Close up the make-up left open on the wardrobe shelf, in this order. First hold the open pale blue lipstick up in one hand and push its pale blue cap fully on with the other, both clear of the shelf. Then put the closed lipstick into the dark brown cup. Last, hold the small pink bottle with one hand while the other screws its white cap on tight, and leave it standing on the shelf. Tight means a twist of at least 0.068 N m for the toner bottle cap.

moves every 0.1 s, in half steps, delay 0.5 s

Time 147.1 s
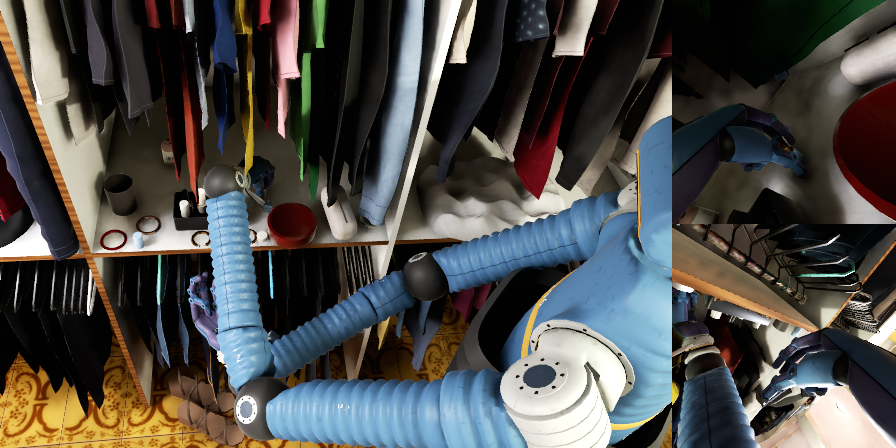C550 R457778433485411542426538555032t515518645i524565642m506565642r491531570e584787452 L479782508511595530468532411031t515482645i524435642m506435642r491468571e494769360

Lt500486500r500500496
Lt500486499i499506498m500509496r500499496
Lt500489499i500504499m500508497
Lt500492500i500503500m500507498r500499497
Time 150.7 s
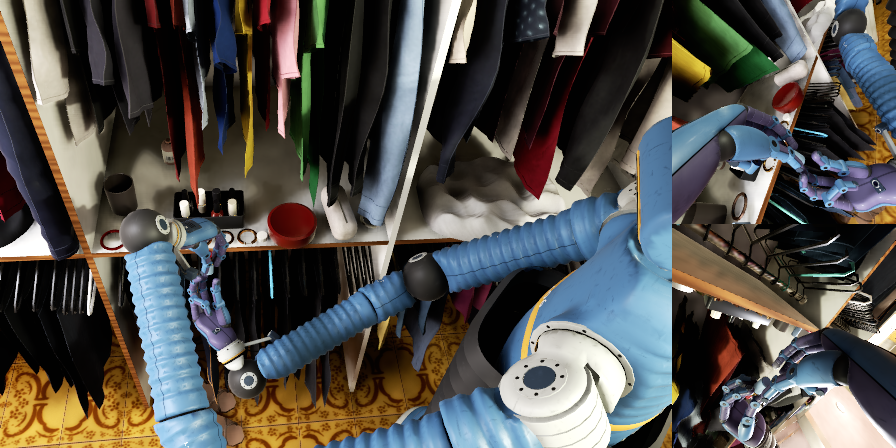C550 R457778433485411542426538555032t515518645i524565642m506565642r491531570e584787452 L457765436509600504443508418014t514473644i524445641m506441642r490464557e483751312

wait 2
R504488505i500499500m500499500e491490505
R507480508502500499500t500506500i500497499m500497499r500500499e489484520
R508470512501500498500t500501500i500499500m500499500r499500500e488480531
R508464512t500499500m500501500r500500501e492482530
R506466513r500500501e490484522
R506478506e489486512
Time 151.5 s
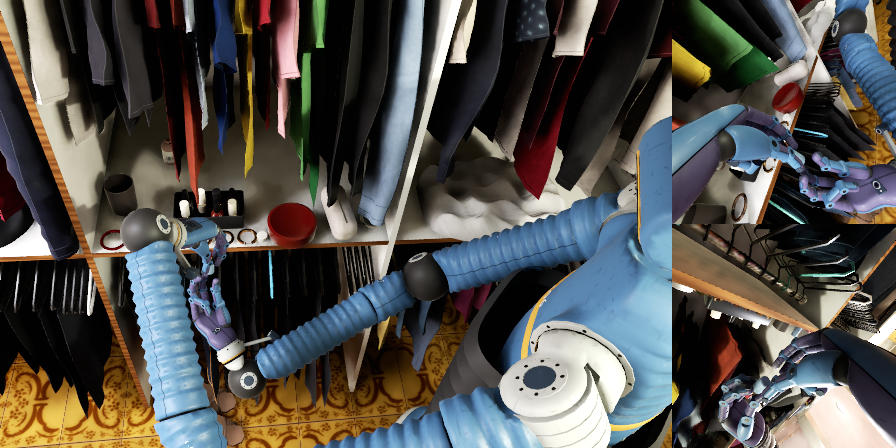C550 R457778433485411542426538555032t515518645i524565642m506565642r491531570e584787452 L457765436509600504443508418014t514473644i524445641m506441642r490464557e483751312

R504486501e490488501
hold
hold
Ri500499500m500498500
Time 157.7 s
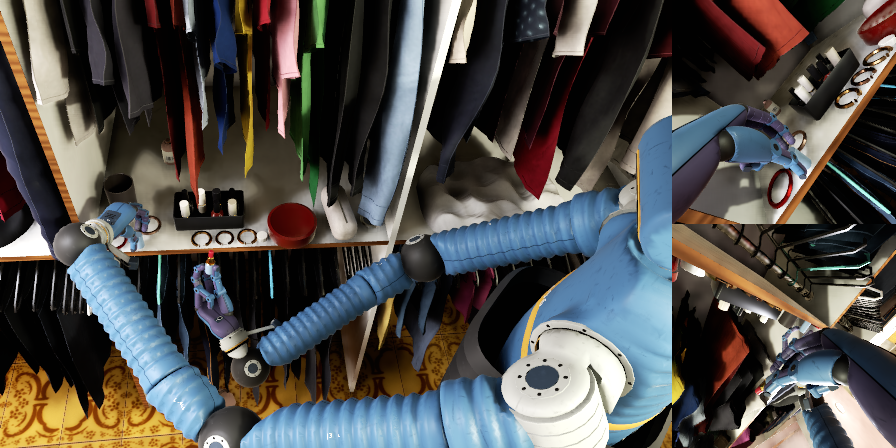C550 R458770436484410542426539555016t516526645i524556642m506558643r491536557e582782462 L410779463507595532479532408034t515483644i524434642m506434642r491469570e482755339

Lt500490500i500510500m500510500
Lt500495500i500505500m500506500
Lt500499500i500501500m500501499
Rt500510500i499496499m500494497 Lt500493500i499502498m500503497r500500499
Lt501486500i499505498m500506497r500500496
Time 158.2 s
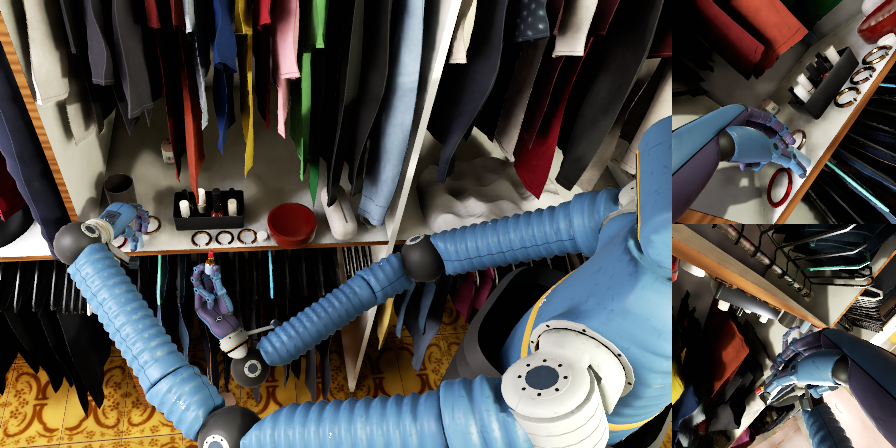C550 R458770436484410542426539555016t516526645i524556642m506558643r491536557e582782462 L410779463507595531479532408030t515481644i524436642m506436643r491469570e482754339

Lt501482499i498507497m500508496
Lr500500496
Li498509497m500510496r500499496
hold
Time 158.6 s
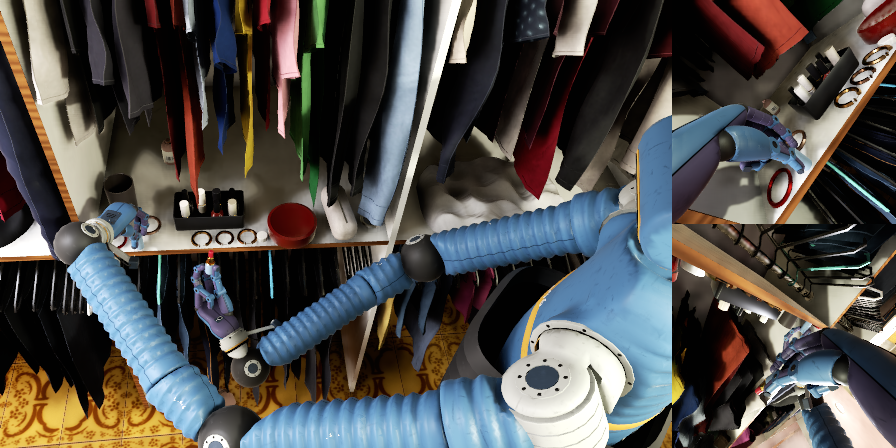C550 R458770436484410542426539555016t516526645i524556642m506558643r491536557e582782462 L410779463507595531479532408018t515476644i524442643m506443643r491469570e482754339

Lr500499497
Lr500499497
L504492501
L504488501r500499497
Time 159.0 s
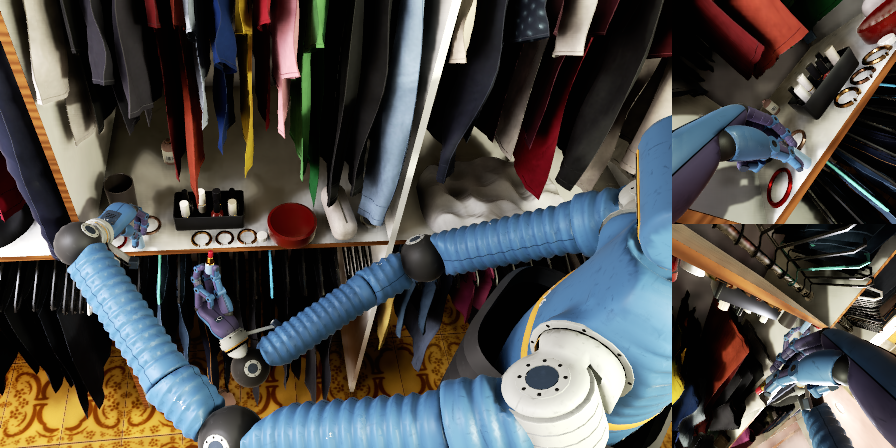C550 R458770436484410542426539555016t515527645i524556642m506558643r491536557e582782462 L410779463507595531479532408015t515473644i523442642m506443642r491469566e482754339

L508476498
L516464491498502501500r500498498
L528448483496506501500
L542434475496508501500
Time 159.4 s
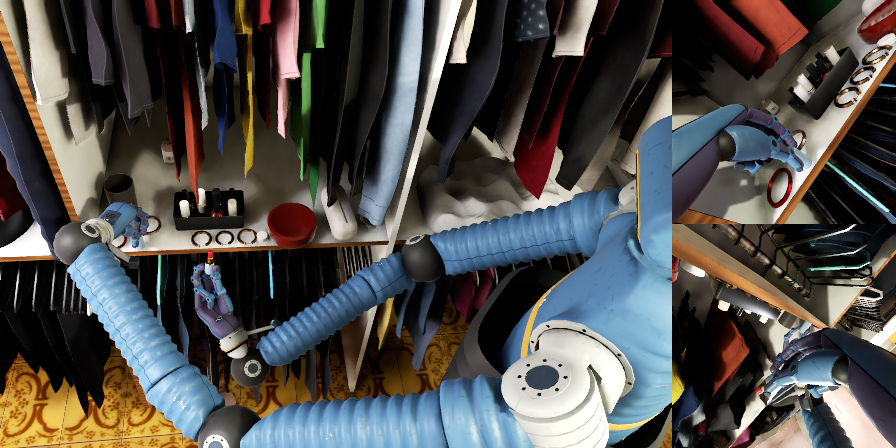C550 R458770436484410542426539555016t515527645i524556642m506558643r491536557e582782462 L410779463507595531479532408015t515473644i524442642m506443643r491467561e482754339

L557424468494510500500
L571420458492514500500e488478453
L578418455492516500500e488474453
L582420454490516501500
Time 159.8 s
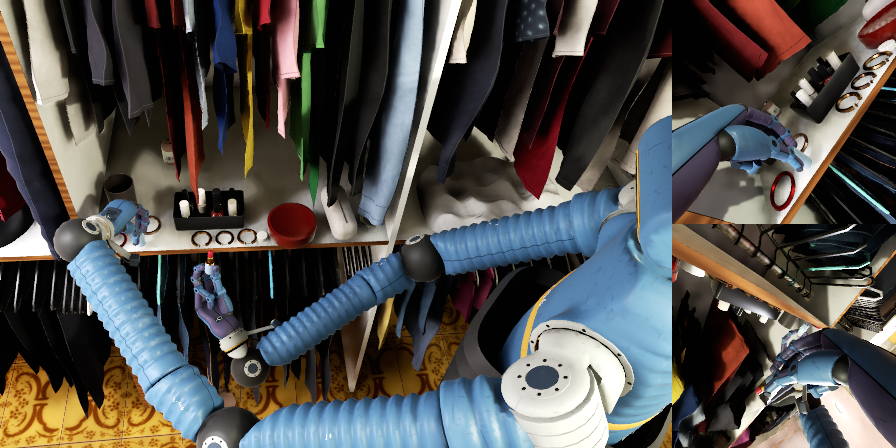C550 R458770436484410542426539555016t515527645i524556642m506558643r491536557e582782462 L411776462507595531478531408015t515473644i524442642m506443643r491466558e482753338

L588424459488520502500
L593434463488522502500
L594452472485524500500
L590470479484524501500
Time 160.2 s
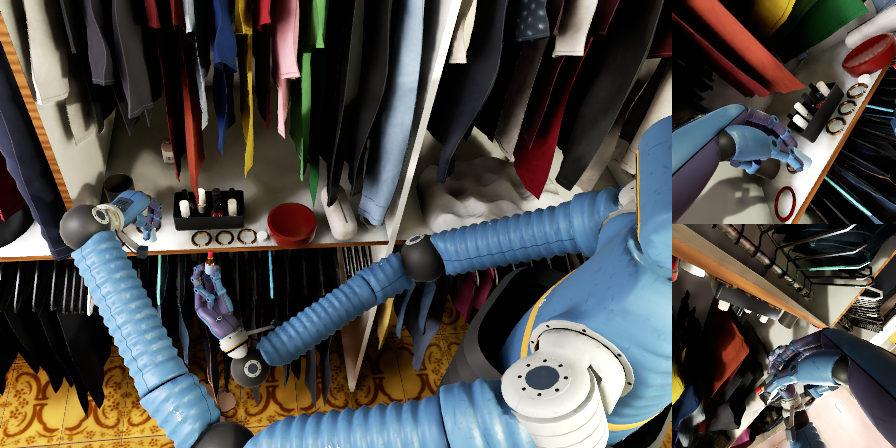C550 R458770436484410542426539555016t515527645i524556642m506558643r491536557e582782462 L423762455508596526471527408015t515473644i524442642m506443643r491465558e480750329

L577486485485522500500
L558498491490518501500
L538504495492512500500
L520506496496506499500
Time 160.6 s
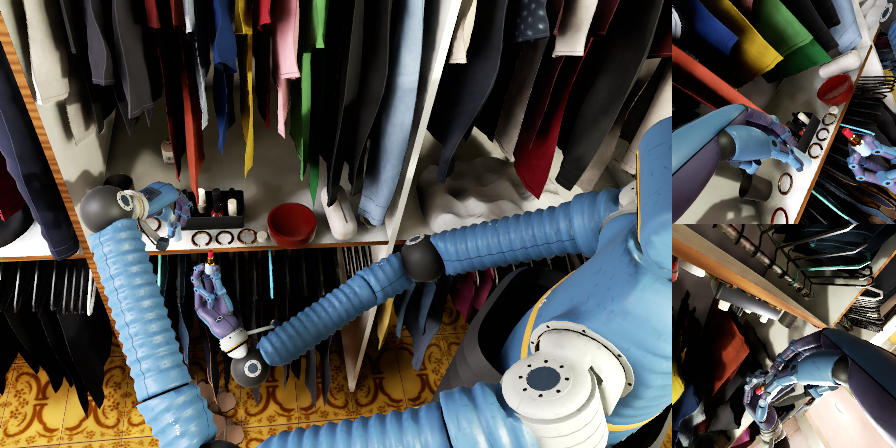C550 R458770436484410542426539555016t515527645i524556642m506558643r491536557e582782463 L440747446509598517459520411015t515473644i524442642m506443643r491465558e479745320

hold
L502500499
hold
hold
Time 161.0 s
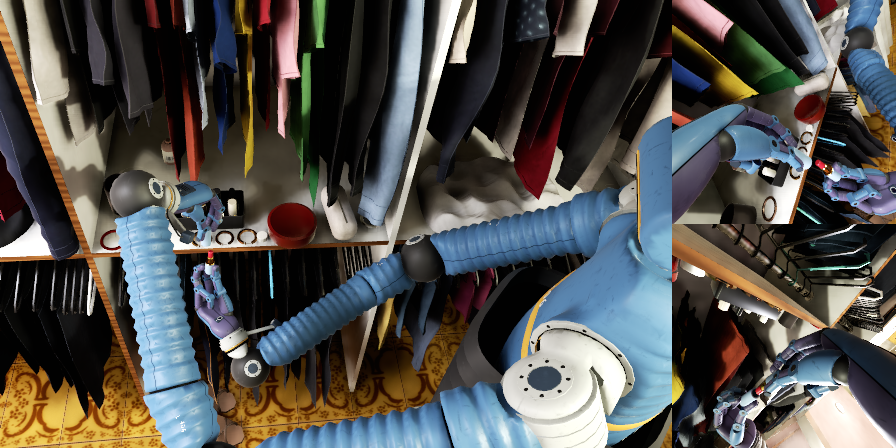C550 R458770436484410542426539555016t515527645i524556642m506558643r491536557e582782462 L457744442509599506445510417015t515473644i524442642m506443643r491465558e478743320

hold
L504498499
L502500499501502502500
L502504499503502503500
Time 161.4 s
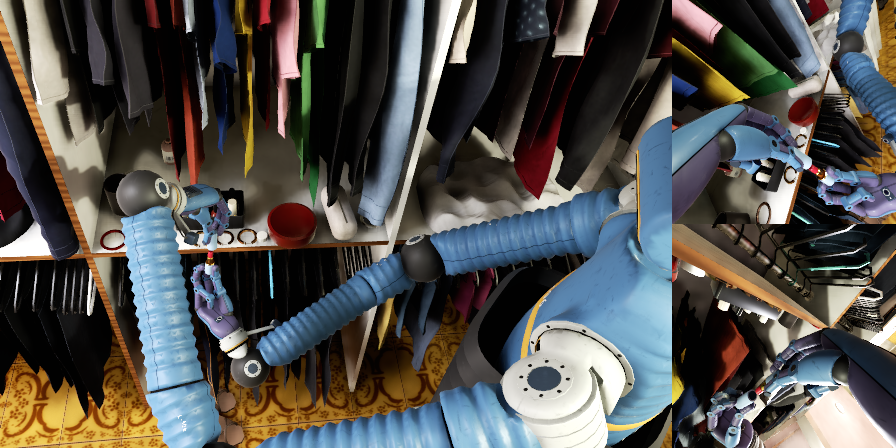C550 R458770436484410542426539555016t515527645i524556642m506558643r491536557e582782462 L458745441510599504443509418015t515473644i524442642m506443643r491465558e478744320

L502506499503502503500
L501508498501500504500
L501508498e502502491
L501514498501500502500e503504489
L501518496
